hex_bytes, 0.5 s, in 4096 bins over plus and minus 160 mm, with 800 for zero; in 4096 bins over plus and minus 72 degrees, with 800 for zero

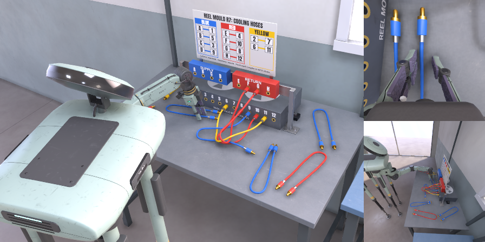R -38 1184 1619, 23 97 4, -36 13 -92, 30. Base. Camera 1210, -7 60 80, 99 11 0

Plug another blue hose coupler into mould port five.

9B27B08777628177FAC10800800800
